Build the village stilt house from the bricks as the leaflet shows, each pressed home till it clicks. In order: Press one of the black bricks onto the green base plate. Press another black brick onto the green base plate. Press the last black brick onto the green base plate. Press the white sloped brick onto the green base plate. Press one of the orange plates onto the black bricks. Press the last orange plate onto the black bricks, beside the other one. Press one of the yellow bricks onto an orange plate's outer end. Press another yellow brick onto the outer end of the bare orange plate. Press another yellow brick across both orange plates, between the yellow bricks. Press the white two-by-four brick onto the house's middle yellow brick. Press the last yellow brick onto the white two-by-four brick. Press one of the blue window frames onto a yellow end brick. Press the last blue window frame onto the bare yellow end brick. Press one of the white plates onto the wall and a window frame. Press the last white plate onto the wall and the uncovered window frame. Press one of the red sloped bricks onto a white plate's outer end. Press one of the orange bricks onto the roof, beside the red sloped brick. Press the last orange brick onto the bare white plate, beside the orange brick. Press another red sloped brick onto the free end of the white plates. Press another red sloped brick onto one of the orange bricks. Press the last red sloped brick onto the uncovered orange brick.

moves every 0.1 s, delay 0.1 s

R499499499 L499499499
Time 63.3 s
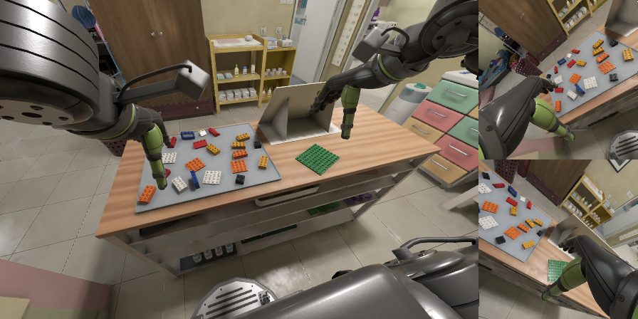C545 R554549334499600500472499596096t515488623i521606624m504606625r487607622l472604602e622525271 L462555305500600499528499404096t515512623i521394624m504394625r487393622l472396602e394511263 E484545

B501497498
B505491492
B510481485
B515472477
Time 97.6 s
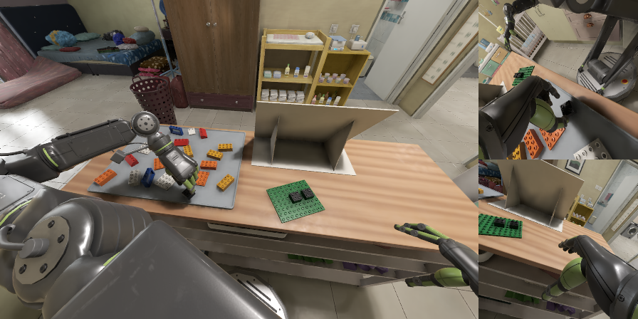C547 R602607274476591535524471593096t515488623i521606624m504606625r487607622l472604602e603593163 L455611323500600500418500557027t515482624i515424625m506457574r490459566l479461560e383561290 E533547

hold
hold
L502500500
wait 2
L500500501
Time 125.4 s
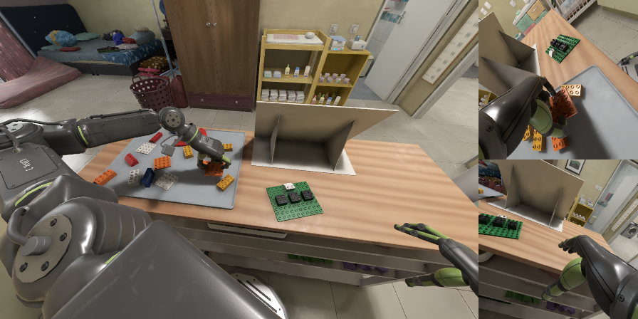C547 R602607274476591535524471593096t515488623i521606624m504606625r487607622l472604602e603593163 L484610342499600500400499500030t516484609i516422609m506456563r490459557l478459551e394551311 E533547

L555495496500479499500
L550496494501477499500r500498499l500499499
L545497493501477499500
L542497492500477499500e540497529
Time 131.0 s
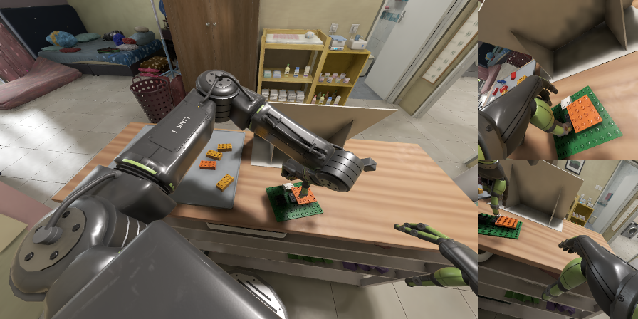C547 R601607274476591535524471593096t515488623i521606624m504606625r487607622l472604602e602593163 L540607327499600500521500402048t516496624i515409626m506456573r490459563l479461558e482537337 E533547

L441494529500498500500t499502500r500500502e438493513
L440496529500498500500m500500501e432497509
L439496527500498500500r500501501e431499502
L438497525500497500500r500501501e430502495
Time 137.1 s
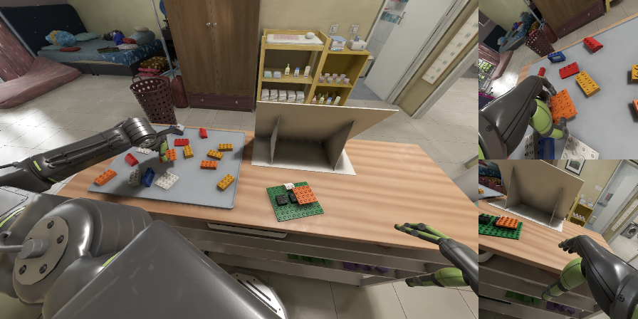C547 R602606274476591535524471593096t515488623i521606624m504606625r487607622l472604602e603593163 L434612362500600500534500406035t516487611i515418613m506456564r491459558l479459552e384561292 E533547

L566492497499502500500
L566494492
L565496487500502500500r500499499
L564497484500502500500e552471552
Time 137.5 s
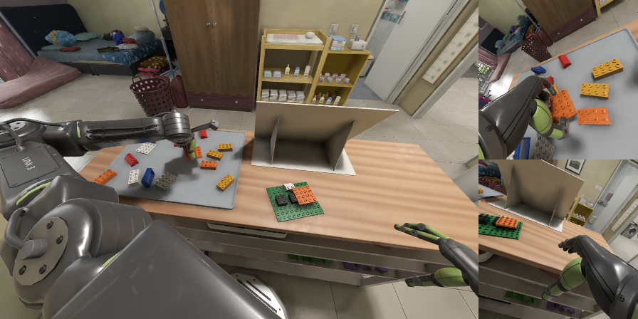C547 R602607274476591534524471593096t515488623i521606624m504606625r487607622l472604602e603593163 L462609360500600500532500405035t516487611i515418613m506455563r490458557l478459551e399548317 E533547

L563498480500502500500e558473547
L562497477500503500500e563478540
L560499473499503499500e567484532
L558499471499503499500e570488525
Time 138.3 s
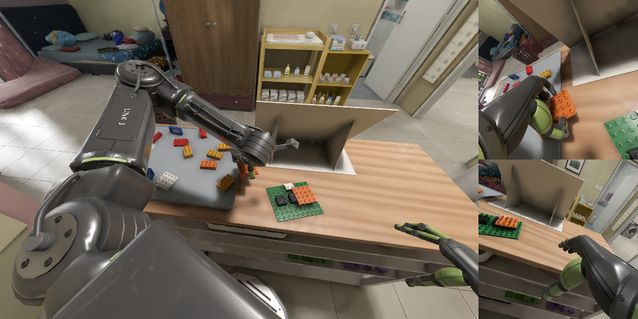C547 R602607274476591534524471593096t515488623i521606624m504606625r487607622l472604602e602593163 L513609336499600500524500403035t516487611i515418613m506455563r490458556l478459551e458536341 E533547

L546504463499503499500e561504494
L540504466499503500500e553506491
L532505471500503500500e543507490
L523507478e533507490
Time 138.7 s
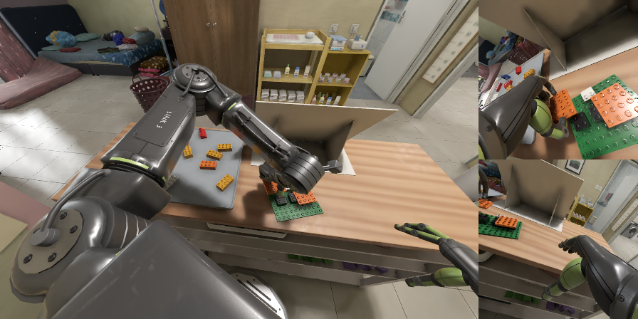C547 R602607274476591534524471593096t515488623i521606624m504606625r487607622l472604602e602593163 L533611321499600500520500402035t516487611i515418613m506455563r490458556l478459551e482539338 E533547

L512508488500501499500
L503509496
L499505500
hold
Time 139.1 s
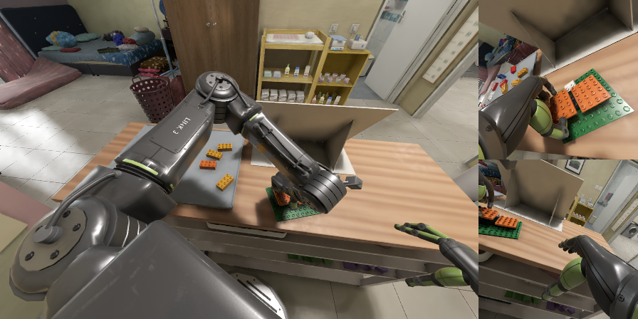C547 R602606274476591535524471593096t515488623i521606624m504606625r487607622l472604602e602593163 L538615317500600500519500402035t516487611i515418613m506455563r490458556l478459551e486541336 E533547

L499499500
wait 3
L498499500
L497499499
L497499499
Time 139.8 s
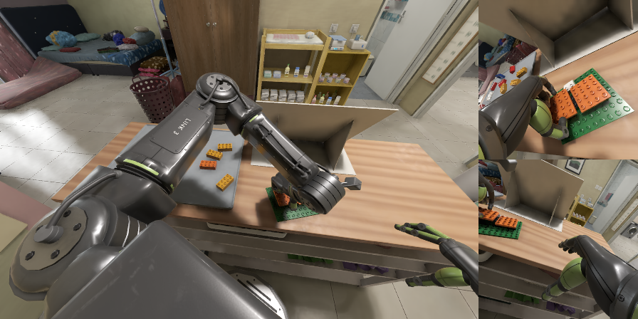C547 R602606274476591535524471593096t515488623i521606624m504606625r487607622l472604602e602593163 L538615317500600500519500402035t516487611i515418613m506455563r490458556l478459551e486541336 E533547

hold
hold
L502501501501500498500
L505503501502500496500
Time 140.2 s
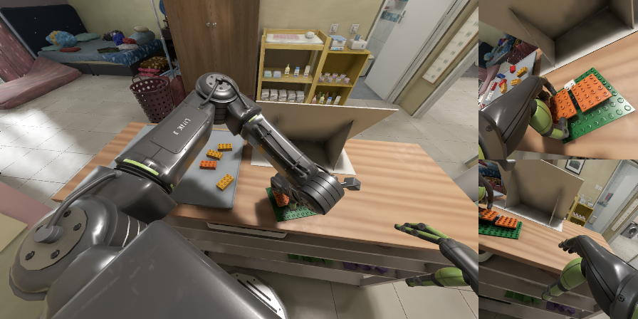C547 R602606274476591535524471593096t515488623i521606624m504606625r487607622l472604602e602593163 L538615317501600500519500402035t516487611i515418613m506455563r490458556l478459551e486541336 E533547

L504504500
L501504500
L499504500
L498503500
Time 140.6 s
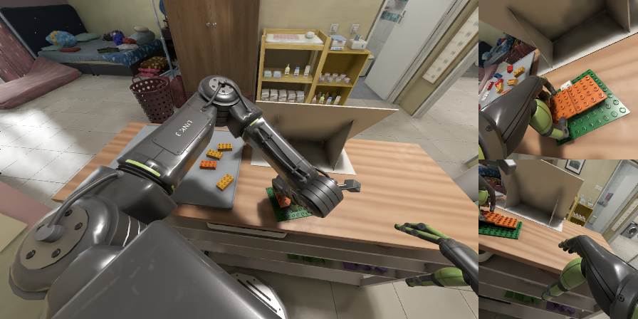C547 R602606274476591535524471593096t515488623i521606624m504606625r487607622l472604602e602593163 L539617317503600502519501402035t516487611i515418613m506455563r490458556l478459551e487543336 E533547

hold
L499501500
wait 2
L498505500499500500500
L498509500498500500500
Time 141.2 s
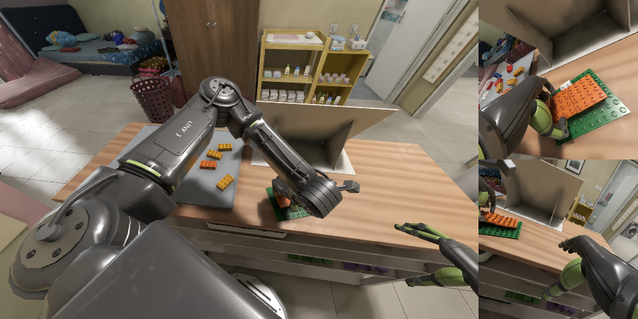C547 R602606274476591535524471593096t515488623i521606624m504606625r487607622l472604602e602593163 L539617317504600502519501402035t516487611i515418613m506455563r490458556l478459551e487543336 E533547

L498511500
L497512500498500501500
hold
hold
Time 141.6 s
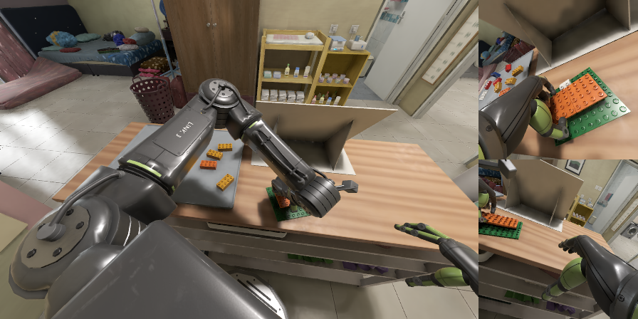C546 R602606274476591535524471593096t515488623i521606624m504606625r487607622l472604602e602593163 L539618318504600501519500402035t516487610i515418612m506455563r490458556l478459551e487544337 E533547

hold
L497513500499500501500
L497514499500500501500
hold
hold
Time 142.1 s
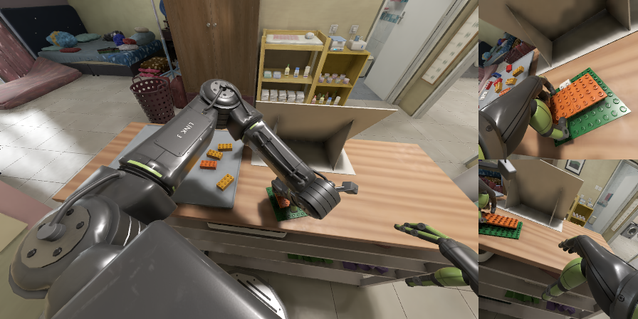C546 R602606274476591535524471593096t515488623i521606624m504606625r487607622l472604602e603593164 L539619318504600503519502402036t516487610i515418612m506455563r490458556l478459551e488545337 E533547

L498504500t501485498i502516498
L499496500498500500500t500495500i500506500
L499492500t499501501i499499501
L499488500t499503505i500496505e498490500
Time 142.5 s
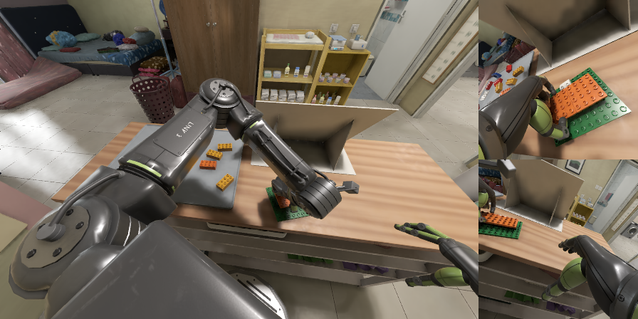C547 R602606274476591534524471593096t515488623i521606624m504606625r487607622l472604602e602593163 L539617317503600501519501402036t516487611i515418613m506455563r490458556l478459551e487544336 E533547

L499486499500500500500t499506508i501497507
L497485501t501508511i501494511m500501505r500500503l500500503
L488485508500501500500t500505509i500497508m500501506r500501504l500501503
L478485516500502500500t501503505i499497504m500500506r500500505l501502506
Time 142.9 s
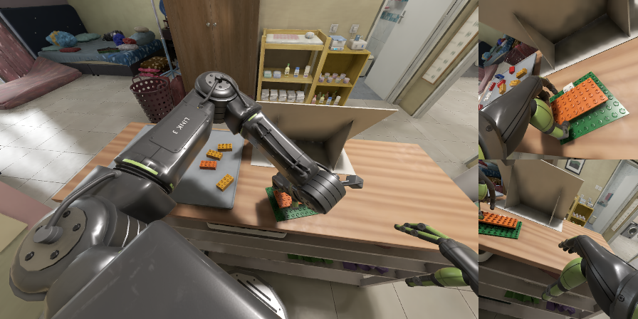C547 R602607274476591535524471593096t515488623i521606624m504606625r487607622l472604602e602593163 L537611318503600501518501402047t516496622i515410624m506456567r490458559l478459553e483539337 E533547

L466488525500504500500t502501502i500498501m500500506r500500504
L456490532500506500500t502502500m500500505r500500503l500500503e437489511
L449492536500509500500t501502500m500501504r500500502l500500502e423490506
L445494538500511500500t498501500r500500502e414495497
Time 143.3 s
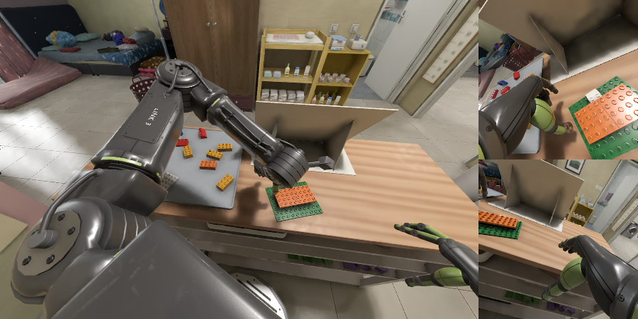C547 R602607274476591535524471593096t515488623i521606624m504606625r487607622l472604602e602593163 L520607331503600501509500400050t517497624i515408625m506456573r490458563l478460558e457535341 E533547

L444495538500513501500m500500501
L443495537500515501500r500501501l500500501
L442496537501518501500r500501501
L442497536501521501500
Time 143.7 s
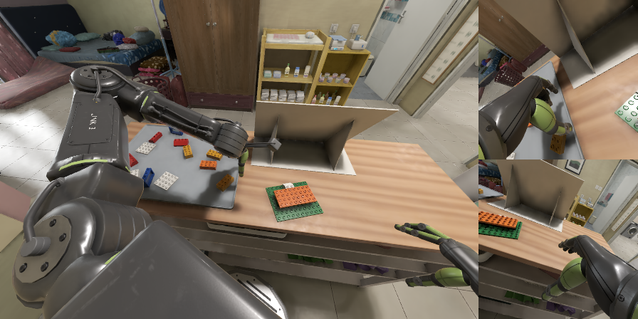C547 R602606274476591535524471593096t515488623i521606624m504606625r487607622l472604602e603593163 L496605347503600500486500401050t515498624i515408625m506456574r490459565l478461559e416540330 E533547

L444498533501523501500r500501501
L447498530500524501500
L451499527500525501500
L454500524501525501500
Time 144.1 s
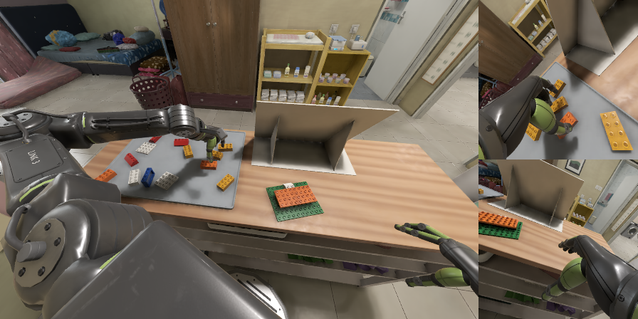C547 R602606274476591535524471593096t515488623i521606624m504606625r487607622l472604602e603593163 L474605361502600498452500412050t515498624i515408625m506456574r490460566l478460559e391553307 E533547

L456501522501525502500
L458501521501526502500
L460501520501528501500
L465502516501526501500
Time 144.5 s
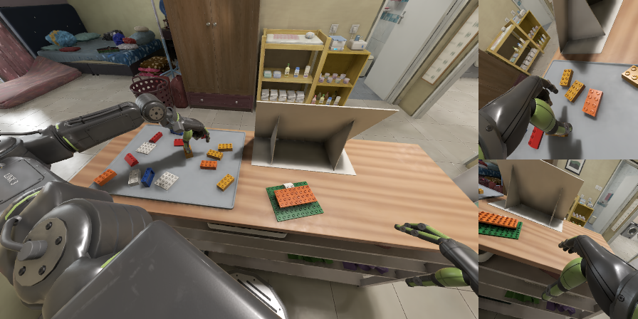C547 R602606274476591535524471593096t515488623i521606624m504606625r487607622l472604602e603593163 L455605370501600499423500436050t515498624i515408625m506456574r490460566l478460559e387557299 E533547

L471503513501523501500
L479505509501518501500
L485506506501513501500
L492504503500508501500
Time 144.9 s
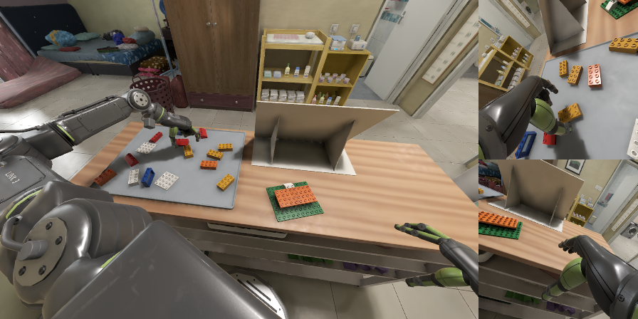C547 R602606274476591535524471593096t515488623i521606624m504606625r487607622l472604602e603593163 L444607374500600500409500460050t515498624i515408625m506456574r490460566l478460559e388556301 E533547

L498501501500503500500
hold
hold
hold
hold
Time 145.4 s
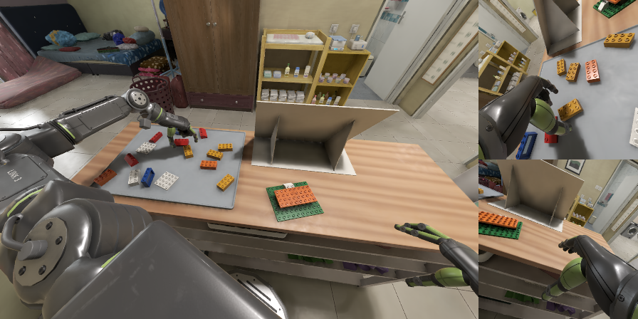C547 R602606274476591535524471593096t515488623i521606624m504606625r487607622l472604602e603593163 L443608375500600500407500462050t515498624i515408625m506456574r490460566l478460559e388556301 E533547

L502499499
L503499499
hold
hold
hold
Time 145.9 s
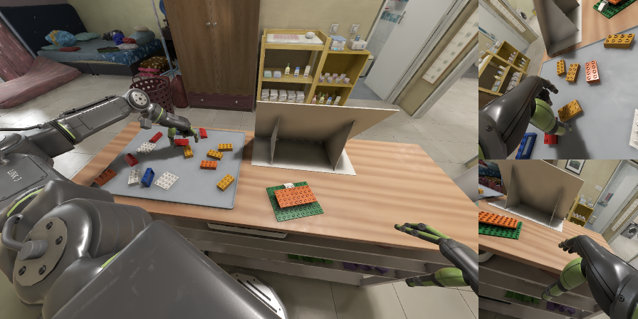C547 R602606274476591535524471593096t515488623i521606624m504606625r487607622l472604602e603593163 L444608374500600500407500462050t515498624i515408625m506456574r490460566l478460559e388556301 E533547

Lt500501500i500499500
Lt500505500i500495500
Lt500510500i500490500
Lt500512499i500489499
Lt500509498i500492498
hold
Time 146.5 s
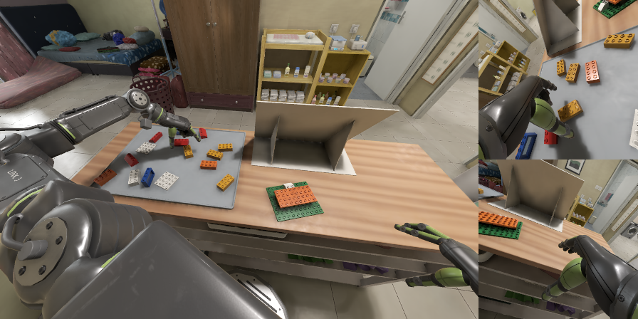C547 R602606274476591535524471593096t515488623i521606624m504606625r487607622l472604602e603593163 L444608375500600500407500462068t515510624i515396624m506456574r490460566l478460559e388556301 E533547

hold
hold
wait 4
L499503500t500494502i500503501
L499506500t500482502i500512501
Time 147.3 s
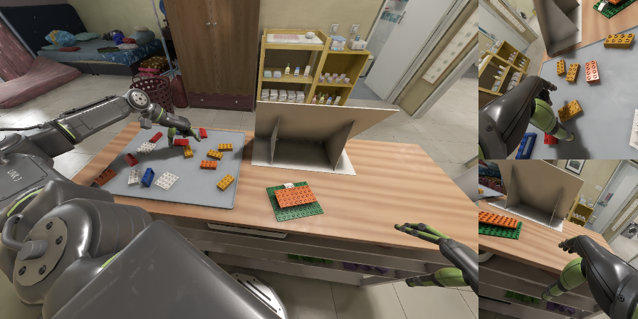C547 R602606274476591535524471593096t515488623i521606624m504606625r487607622l472604602e603593163 L444608375500600500407500462068t515511623i515399625m506456574r490460566l478460559e388556301 E533547

L499507499i500511500
L500506500i500509499
L500506500t500491499i500508499
L501506500t500489500i500512500
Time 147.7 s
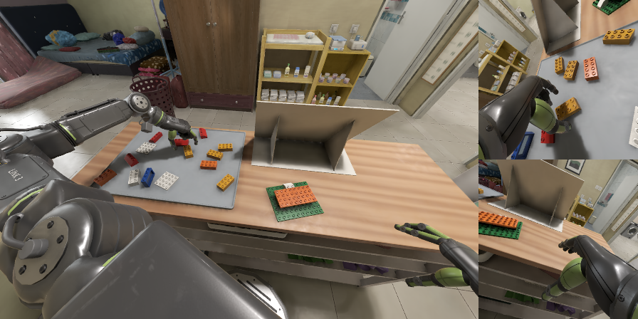C547 R602606274476591535524471593096t515488623i521606624m504606625r487607622l472604602e603593163 L443612375500600500407500462043t515493625i515413625m506456574r490460566l478460559e388556301 E533547

L501507499t500494500i500507500
L501507499t500493500i500507500m500500499r500500499
L501507500t500499500m500500501r499500500e501504500
L501507500t500498500m500500501r500500501
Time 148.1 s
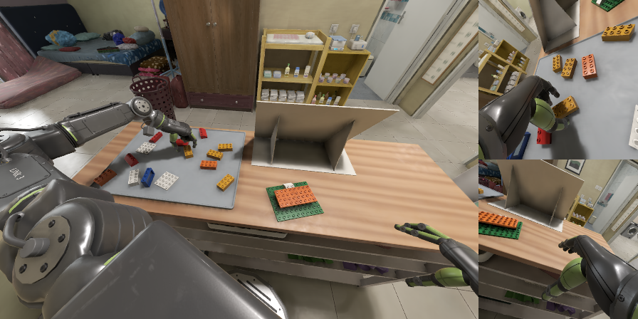C547 R602606274476591535524471593096t515488623i521606624m504606625r487607622l472604602e603593163 L443615374500600500407500462029t515484625i515423625m506456574r490460566l478460559e388556302 E533547

L500506500t500498500i500504500m500500501r500500501
L500506500t501487498i501514498m500500497r500500498l501500498
Lt500496499i500504499m500500499r500500499l501500500
L501501500t499502500i499496500r500500501
